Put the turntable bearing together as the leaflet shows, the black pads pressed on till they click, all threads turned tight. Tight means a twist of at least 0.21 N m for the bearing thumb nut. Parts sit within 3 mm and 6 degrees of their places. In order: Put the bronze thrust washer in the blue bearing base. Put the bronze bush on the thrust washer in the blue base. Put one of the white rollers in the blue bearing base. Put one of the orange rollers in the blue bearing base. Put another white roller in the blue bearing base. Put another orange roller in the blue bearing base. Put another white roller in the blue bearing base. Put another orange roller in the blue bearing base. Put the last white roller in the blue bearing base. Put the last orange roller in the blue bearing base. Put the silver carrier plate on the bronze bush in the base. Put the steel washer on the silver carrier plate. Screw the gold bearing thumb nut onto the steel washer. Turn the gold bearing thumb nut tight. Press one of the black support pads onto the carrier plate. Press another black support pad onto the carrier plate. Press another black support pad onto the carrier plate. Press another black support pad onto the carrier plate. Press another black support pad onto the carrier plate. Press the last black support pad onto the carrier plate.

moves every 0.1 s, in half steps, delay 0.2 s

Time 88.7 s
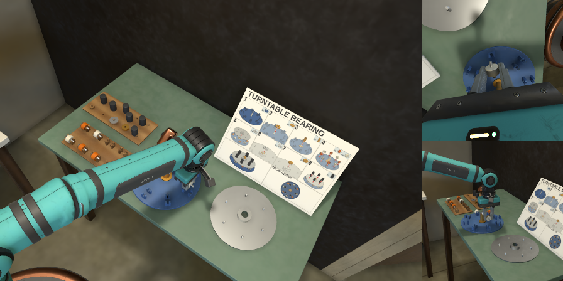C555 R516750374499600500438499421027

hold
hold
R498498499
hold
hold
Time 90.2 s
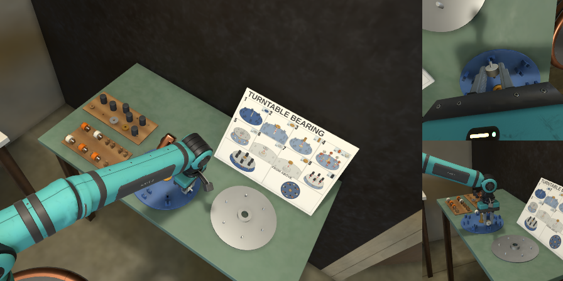C555 R516755374500600500438500421027

hold
R498500499
R500502500
R500506500
R498508499
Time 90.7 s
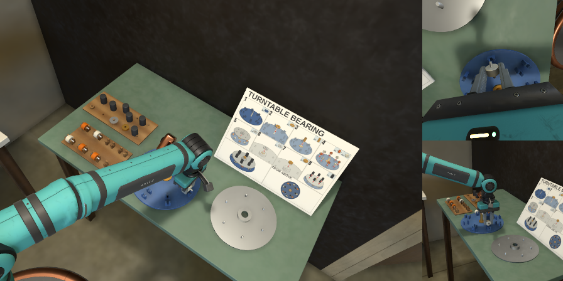C555 R516755374500600500438500421027

R498510499
R498510499
R498510499
R499510498
R499510498
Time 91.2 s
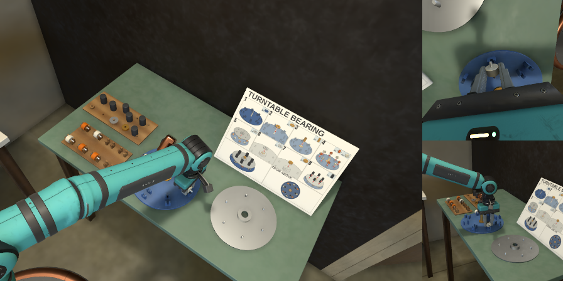C555 R516758374500600500438500421027

R499510498
R498510499
R498508499
R498506499
R498502499
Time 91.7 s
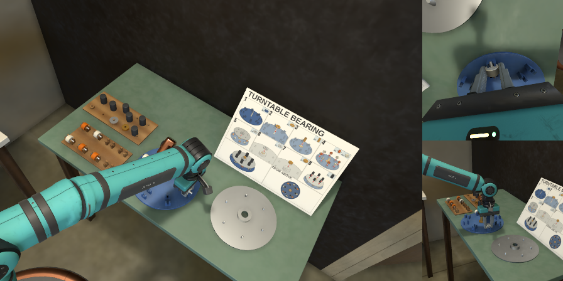C555 R516761374500600500438500421027

hold
hold
R498498499500500500516
hold
hold
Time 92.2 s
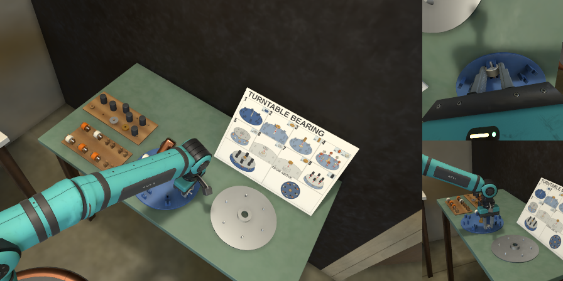C555 R516762374500600500438500421027

hold
hold
hold
R498486499
R498470499
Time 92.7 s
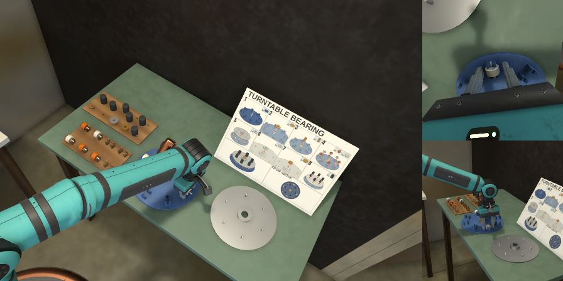C555 R516762374500600500438500421043

R498442499
R494420500
R475400507
R449396517500498500500
R413420529
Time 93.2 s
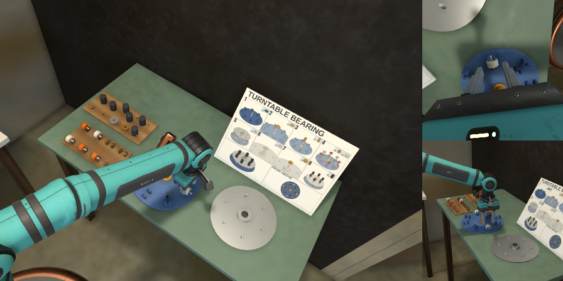C555 R516751374500600500438500421043

R383456539500496500500
R366484545500496500500
R360494545500494500500
R360498547
R360500547501496502500
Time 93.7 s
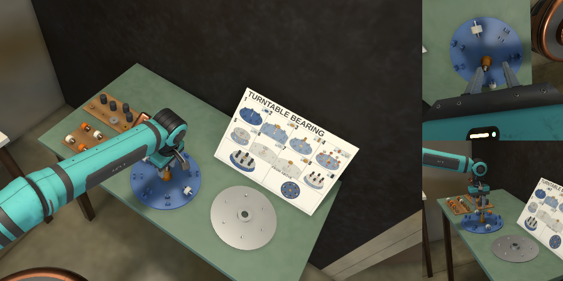C555 R494738382500600500440500420043

R361498547501496502500
R361500547501494502500
R360498547
R360500545502496501500
R362506546502496501500
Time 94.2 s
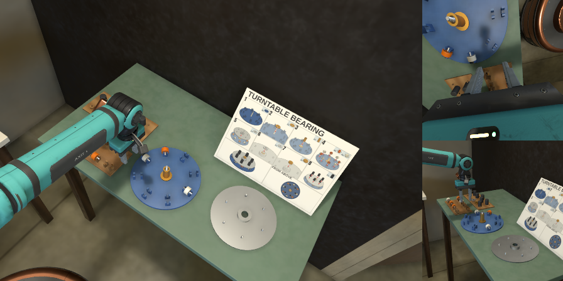C555 R462738393500600500443500418043

R371518544499496502500
R399542533499496502500
R433562522
R468560510
R487546502
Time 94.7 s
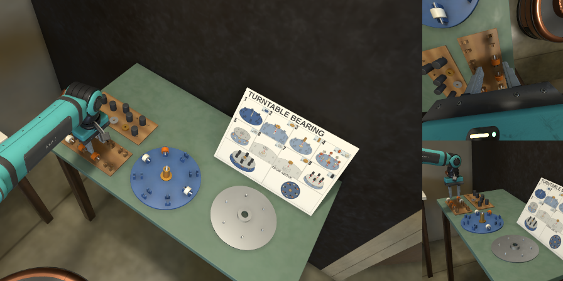C555 R435743402501600499445500416043

R496524499
hold
hold
hold
hold
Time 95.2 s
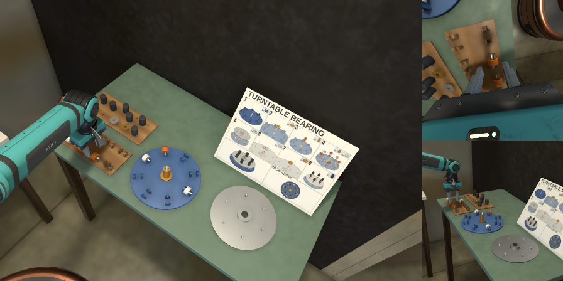C555 R432751404500600500446500416043

hold
R501498496
R503498497
hold
hold
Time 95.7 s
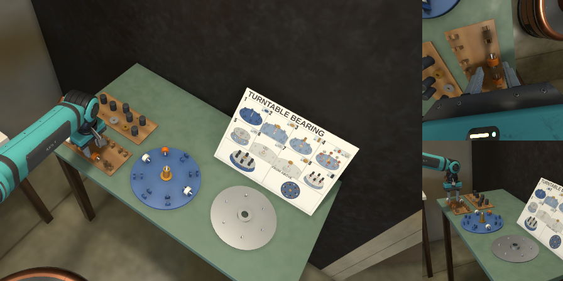C555 R432751403500600500446500416043

hold
hold
hold
hold
R499502498
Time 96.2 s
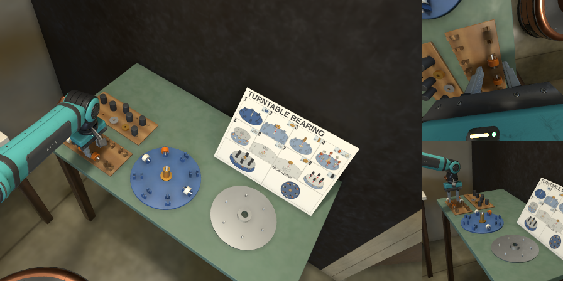C555 R432751403500600500446500416043

R497510495
R497524495
R499536496500502500500
R501540498
R501536498
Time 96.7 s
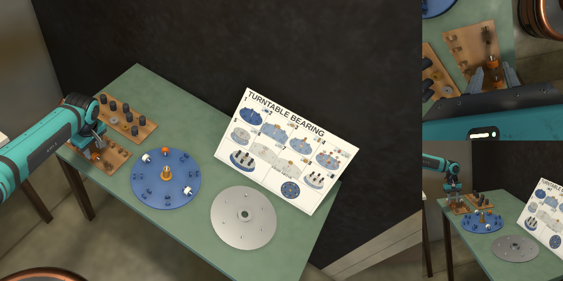C555 R432754403500600500446500416043

R499528498
R499520498
hold
R501502498
hold
